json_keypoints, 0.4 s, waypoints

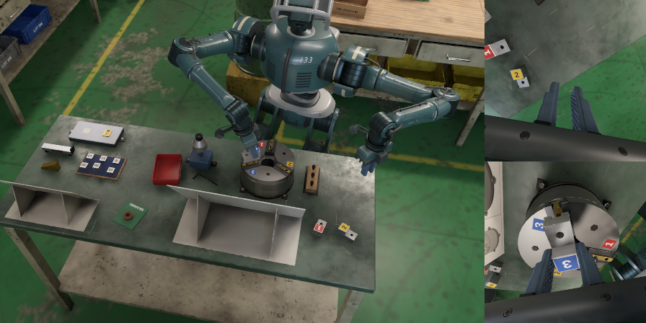R 415 2 173, -20 21 -96, -71 -71 0, 31. L 349 388 204, 0 1 -100, -85 53 1, 18. Base. Camera 1385 431 1326, -59 -29 -75, -45 90 1
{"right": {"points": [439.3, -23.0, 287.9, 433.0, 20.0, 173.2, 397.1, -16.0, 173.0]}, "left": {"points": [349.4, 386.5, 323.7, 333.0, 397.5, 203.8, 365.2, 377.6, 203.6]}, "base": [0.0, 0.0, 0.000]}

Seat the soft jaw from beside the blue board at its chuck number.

{"right": {"points": [439.1, -23.4, 265.9, 422.1, 9.1, 151.2, 408.0, -5.1, 151.0]}, "left": {"points": [348.2, 386.2, 323.1, 331.9, 397.2, 203.2, 364.0, 377.3, 202.9]}, "base": [0.3, 0.4, 0.000]}
